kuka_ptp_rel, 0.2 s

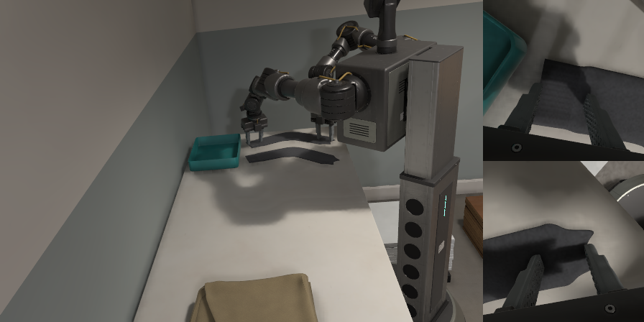R joints 98 24 -123 117 -60 -6 84, 437 -190 20, 0 0 -100, -100 -10 0, 50. L joints 89 -14 -130 36 -50 22 -52, 696 -4 22, 22 -11 -97, -43 -90 0, 50. Torso joints 705. Base. Camera -675 1388 867, 65 -62 -43, -72 -68 -11

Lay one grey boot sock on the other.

R: PTP_REL {A1 -0.05, A2 -0.01, A3 0.00, A4 -0.15, A5 0.03, A6 0.05, A7 -0.12}
L: PTP_REL {A1 -0.10, A2 -0.17, A3 -0.20, A4 -0.40, A5 0.03, A6 0.27, A7 -0.06}
